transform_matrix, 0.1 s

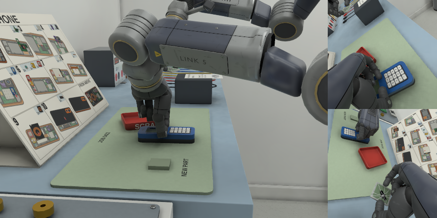R 498 -300 105, -8 4 -100, 46 89 0, 19, tips 16 23 107, 17 69 108, 6 45 63, -10 43 56, -22 42 51. L 462 -37 15, -8 -2 -100, -10 99 -1, 8, tips 17 -30 102, 18 -62 103, 6 -44 71, -9 -40 63, -21 -39 56. Base. Camera 335 584 243, 20 -94 -26, -98 -20 -2
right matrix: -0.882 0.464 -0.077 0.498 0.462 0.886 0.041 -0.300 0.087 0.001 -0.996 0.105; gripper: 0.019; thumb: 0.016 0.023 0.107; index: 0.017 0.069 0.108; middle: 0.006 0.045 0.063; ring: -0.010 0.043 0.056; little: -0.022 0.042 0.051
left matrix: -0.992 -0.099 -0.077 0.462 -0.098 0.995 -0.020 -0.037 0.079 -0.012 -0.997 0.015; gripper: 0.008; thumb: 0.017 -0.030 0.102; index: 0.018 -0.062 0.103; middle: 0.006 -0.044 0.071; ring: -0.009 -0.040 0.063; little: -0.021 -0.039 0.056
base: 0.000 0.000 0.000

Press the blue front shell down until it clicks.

right matrix: -0.882 0.465 -0.079 0.499 0.463 0.886 0.042 -0.301 0.089 0.001 -0.996 0.105; gripper: 0.003; thumb: 0.016 0.028 0.105; index: 0.018 0.062 0.105; little: -0.021 0.042 0.051
left matrix: -0.992 -0.095 -0.088 0.460 -0.095 0.995 -0.011 -0.036 0.089 -0.003 -0.996 0.004; thumb: 0.017 -0.030 0.105; index: 0.017 -0.065 0.106; middle: 0.006 -0.044 0.068; ring: -0.009 -0.040 0.060; little: -0.020 -0.040 0.054
